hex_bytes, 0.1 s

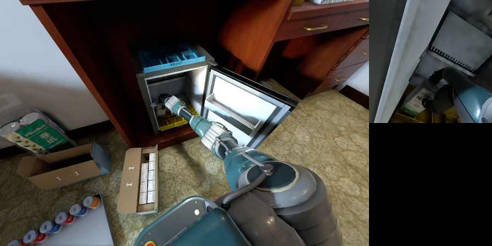R -157 646 661, -28 92 26, -25 -33 91, 35, tips 16 21 124, 24 71 125, 7 71 125, -10 43 56, -22 42 51. Base. Head -32 52. Camera 939, 0 79 61, 100 0 0

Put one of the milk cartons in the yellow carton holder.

80E7F6818800800800C8B800800800800800800800800800800800800800800800800800800800800
